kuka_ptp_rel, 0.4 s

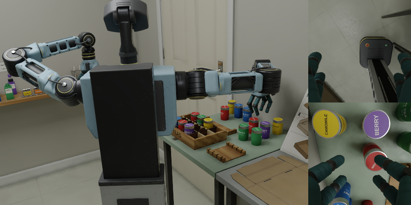R joints 65 85 -67 79 -91 88 53, 418 -570 111, 0 1 -100, -50 87 1, 44, tips 19 -30 131, 19 30 131, -19 30 131, -19 -30 131. L joints 140 63 -111 125 -59 98 -30, 346 221 293, 0 0 -100, 0 -100 0, 112, tips 19 66 131, 19 -66 131, -19 -66 131, -19 66 131. Torso joints 666. Base. Camera -1002 -151 649, 95 6 -31, 5 -100 -7

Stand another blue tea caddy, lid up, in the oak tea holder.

R: PTP_REL {A1 4.46, A2 -3.41, A3 -4.86, A4 -12.86, A5 0.27, A6 -0.95, A7 -9.54}
R: GRIP(44.3)
L: PTP_REL {A1 -0.05, A2 0.17, A3 -0.08, A4 0.21, A5 -0.14, A6 -0.10, A7 0.02}
SET_torso({t1 1.1})
